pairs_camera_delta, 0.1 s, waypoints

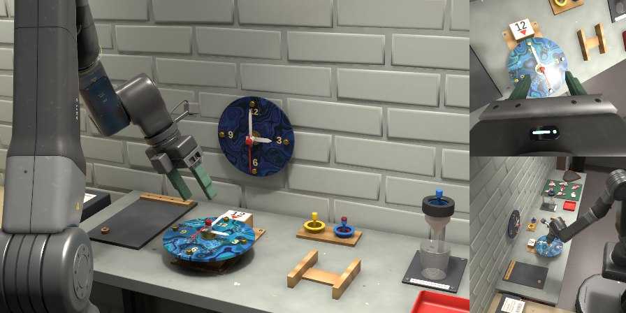R -74 72 1314, 47 82 34, 66 -7 -75, 70. Base. Camera 649, -4 -94 -33

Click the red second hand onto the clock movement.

position x=-11 y=-6 z=-10 rotation rx=+5.6 ry=+3.7 rz=-6.5 | base forward=+0 left=+0 turn_left=+0.0
